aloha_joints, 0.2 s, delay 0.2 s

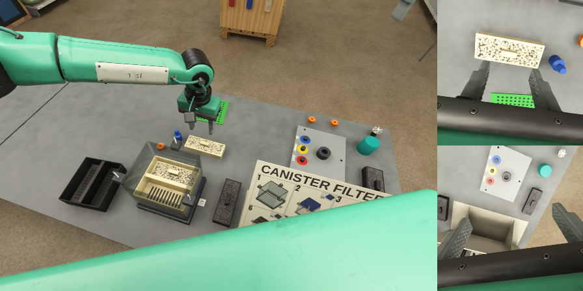R joints -3 124 16 103 126 -93 20, 458 -472 464, 0 0 -100, 0 -100 0, 110. L joints 96 11 -108 95 -84 73 52, 533 -42 133, -2 1 -100, 49 87 0, 54. Torso joints 655. Base. Camera 125 -16 633, 55 -11 -83, -19 -98 0
[1.683, 0.189, -1.891, 1.656, -1.470, 1.272, 0.916, 0.49, -0.047, 2.167, 0.282, 1.794, 2.199, -1.626, 0.342, 1.00, 0.655, 0.000, 0.000, 0.000]

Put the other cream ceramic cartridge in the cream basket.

[1.627, 0.167, -1.924, 1.615, -1.525, 1.227, 0.909, 0.49, -0.046, 2.166, 0.281, 1.794, 2.199, -1.626, 0.342, 1.00, 0.655, 0.000, 0.000, 0.000]
